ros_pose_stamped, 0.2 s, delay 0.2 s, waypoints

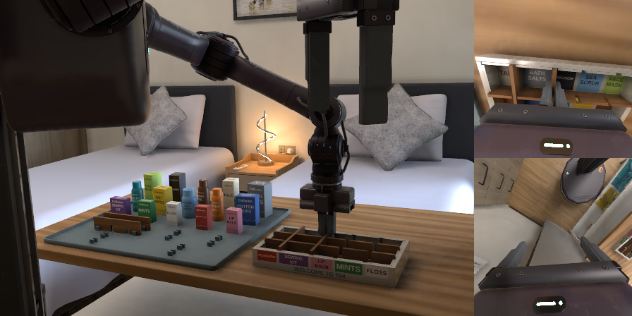R 290 -385 404, 0 0 -100, 0 100 0, 110. L 516 246 37, 0 0 -100, 78 -62 0, 5. Base. Camera 105 -828 448, 19 96 -19, 98 -20 -4
right_pose: {position: {x: 0.2897, y: -0.3853, z: 0.4037}, orientation: {x: 0.000, y: -1.000, z: -0.001, w: 0.001}}
right_gripper: {position: 0.1100}
left_pose: {position: {x: 0.5158, y: 0.2464, z: 0.0371}, orientation: {x: -0.900, y: -0.435, z: 0.001, w: 0.002}}
left_gripper: {position: 0.0050}
base: {forward: 0.0000, left: 0.0000, turn_left: 0.000}

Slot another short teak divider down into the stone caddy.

right_pose: {position: {x: 0.2902, y: -0.3853, z: 0.4037}, orientation: {x: 0.000, y: -1.000, z: -0.001, w: 0.001}}
left_pose: {position: {x: 0.5156, y: 0.2462, z: 0.0355}, orientation: {x: -0.900, y: -0.435, z: 0.002, w: -0.001}}
left_gripper: {position: 0.0240}
base: {forward: -0.0002, left: -0.0006, turn_left: 0.000}
